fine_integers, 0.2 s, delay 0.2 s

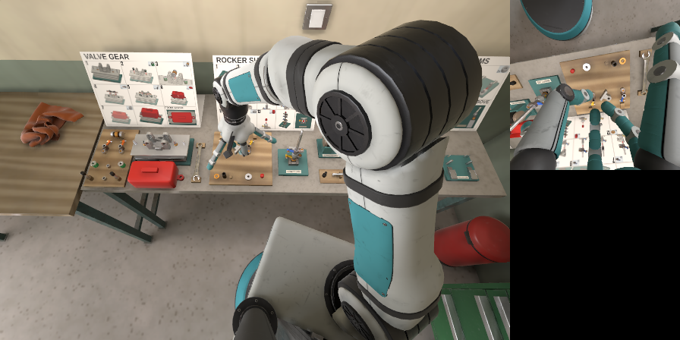R 363 409 1034, 0 -1 -100, 69 73 -1, 22, tips 0 -19 145, 111 -36 130, 11 15 146, -12 16 146, -109 -35 133. Base. Camera -1 212 1705, 41 16 -90, 36 -93 0
36313,40913,103423,11583,29187,-117,2186,0,-1879,14549,11134,-3641,13039,1102,1467,14569,-1159,1586,14564,-10900,-3531,13277,0,0,0

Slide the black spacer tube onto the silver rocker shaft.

32857,45820,94597,7727,30471,-32,2337,0,-1975,14704,11274,-3655,12883,1163,1654,14617,-1214,1563,14640,-11351,-3656,12830,2,2,0
